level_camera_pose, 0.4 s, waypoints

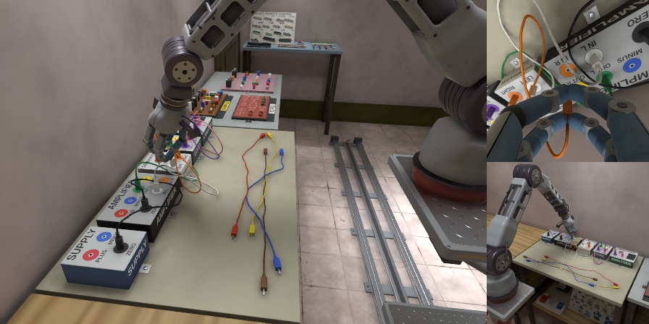R -194 372 701, -30 93 23, -60 0 -80, 0, tips 18 -3 145, 18 6 146, -18 7 146, -18 -9 147. Base. Camera 514, 1 49 87, 100 -2 0
R451593425470593523440500420000t500500500i500500500m500500500r500500500 B500500500

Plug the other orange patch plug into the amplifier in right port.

Rt500531478i500456463m500454462r500547461
